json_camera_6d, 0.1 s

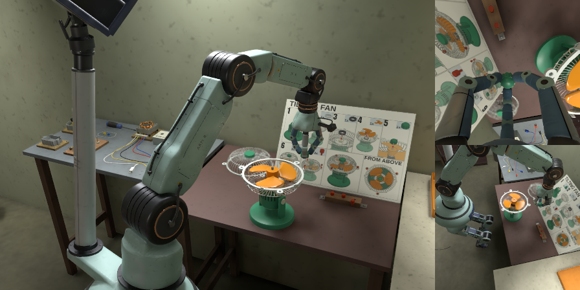R 290 23 1333, 5 89 46, -96 16 -22, 22, tips 0 -19 146, 17 9 146, -17 9 146. Base. Camera 797, -5 -89 -45
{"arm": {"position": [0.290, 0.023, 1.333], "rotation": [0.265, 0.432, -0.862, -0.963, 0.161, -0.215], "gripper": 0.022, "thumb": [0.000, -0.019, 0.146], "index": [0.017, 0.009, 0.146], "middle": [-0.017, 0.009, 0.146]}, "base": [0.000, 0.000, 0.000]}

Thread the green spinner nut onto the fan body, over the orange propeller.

{"arm": {"position": [0.261, 0.003, 1.291], "rotation": [0.339, 0.410, -0.847, -0.939, 0.195, -0.282], "gripper": 0.007, "thumb": [0.000, -0.012, 0.142], "index": [0.006, 0.003, 0.140], "middle": [-0.006, 0.003, 0.141]}, "base": [0.000, 0.000, 0.000]}
